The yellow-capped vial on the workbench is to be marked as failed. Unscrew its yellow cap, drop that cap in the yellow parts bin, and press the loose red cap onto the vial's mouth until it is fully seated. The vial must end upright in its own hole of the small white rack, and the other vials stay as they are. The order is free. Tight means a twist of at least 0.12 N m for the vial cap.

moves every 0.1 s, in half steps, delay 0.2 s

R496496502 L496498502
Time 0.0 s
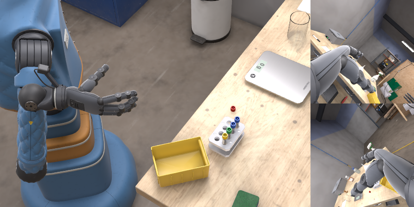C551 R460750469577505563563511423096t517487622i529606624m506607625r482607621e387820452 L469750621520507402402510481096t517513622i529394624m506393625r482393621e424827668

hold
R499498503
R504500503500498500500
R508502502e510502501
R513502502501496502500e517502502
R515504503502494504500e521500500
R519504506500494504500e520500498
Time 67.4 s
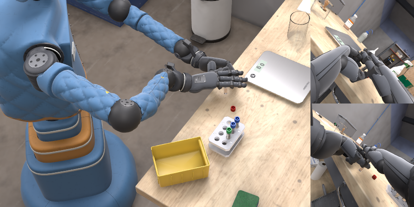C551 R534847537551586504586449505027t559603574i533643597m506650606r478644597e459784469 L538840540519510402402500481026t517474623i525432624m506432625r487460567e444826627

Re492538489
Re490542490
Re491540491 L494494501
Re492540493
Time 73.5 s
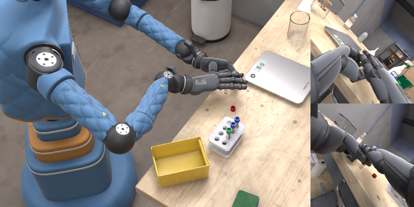C551 R534849536552586502585448506026t558603574i533643596m506648604r478644597e453805464 L539840539519510402402501481026t517474623i525432624m506432625r487460567e445824626

R496518502i500499502m500502498
Ri500500501m500501499
R497516499i500499502m500500501
hold
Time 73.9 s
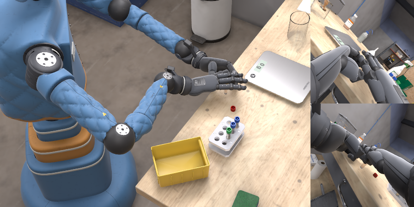C551 R534850536553585502585447506029t558603574i533644595m506654599r478644597e453806465 L539840539519510402402501481026t517474623i525432624m506432625r487460567e445824626

Ri500499501m500497505
Rm500497505
hold
Ri500499501m500497504
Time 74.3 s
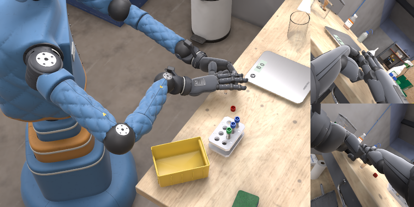C551 R534850536553585502585447506030t558603574i533643596m506656597r478644597e453806464 L539840539519510402402501481026t517474623i525432624m506432625r487460567e445824626

Rm500496505
Ri500499501m500495506
hold
Rm500496506
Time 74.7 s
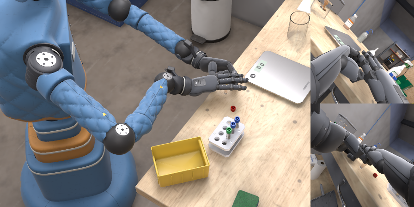C551 R534850536553585502585447506030t558603574i533642597m506656597r478644597e453806464 L539840539519510402402501481026t517474623i525432624m506432625r487460567e445824626

hold
Ri500501500m500494508
R495516503i500501499m500491510
R496516505m500491511
